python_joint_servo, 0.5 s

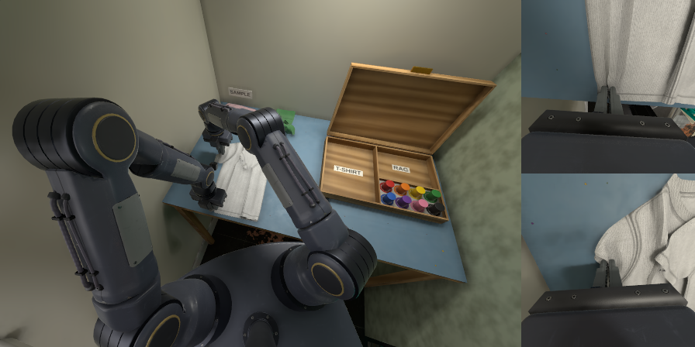R joints -23 77 -13 44 -7 66 53, 628 7 22, 0 0 -100, -50 -86 0, 4. L joints -34 46 -17 118 -15 25 5, 374 74 16, 0 0 -100, -50 -86 0, 4. Torso joints 465. Base. Head -15 57. Camera 41 -18 705, 52 -14 -84, -26 -97 0
right.servo_j([-0.410, 1.343, -0.227, 0.774, -0.119, 1.149, 0.929])
right.gripper.move(0.004)
left.servo_j([-0.598, 0.808, -0.299, 2.059, -0.261, 0.436, 0.092])
left.gripper.move(0.004)
torso.move(0.465)
base.move(0.000, 0.000, 0.000)
head.move(-0.261, 0.995)

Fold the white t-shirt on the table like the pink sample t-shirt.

right.servo_j([-0.411, 1.186, -0.220, 0.945, -0.114, 1.102, 0.900])
right.gripper.move(0.003)
left.servo_j([-0.685, 0.785, -0.332, 2.064, -0.270, 0.480, 0.148])
left.gripper.move(0.003)
head.move(-0.259, 0.995)
